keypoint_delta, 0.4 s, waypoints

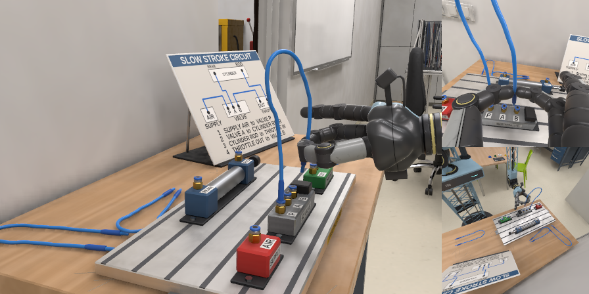R 130 170 692, -91 18 38, 37 -9 92, 1, tips 0 -14 157, 30 96 176, 0 10 160, -30 103 173. Base. Camera 319, 0 24 97, 100 0 0

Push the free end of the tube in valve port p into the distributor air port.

R477476403528508553531508541t500515491i500498501m500477485r500505497 B500500500
